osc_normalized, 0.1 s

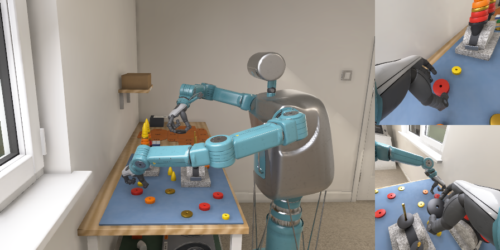R 508 -3 233, -23 35 -91, 83 55 0, 31, tips 15 15 110, 16 78 110, 6 45 63. L 690 143 44, -21 -37 -91, -88 48 0, 40, tips 15 -9 116, 15 -84 116, 6 -43 74. Base. Camera 514 1286 573, -3 -97 -23, -100 2 1

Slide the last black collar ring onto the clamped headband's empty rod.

[-0.111, -0.067, 0.013, 0.001, -0.010, -0.018, 0.66, 0.000, 0.000, 0.000, 0.000, 0.000, 0.000, 0.000, 0.000, 0.000, 0.000, 0.000, 0.000, 0.000, 0.000, 0.000, 0.17, 0.000, 0.000, 0.000, 0.000, 0.000, 0.000, 0.000, 0.000, 0.000, 0.000, 0.000, 0.000]
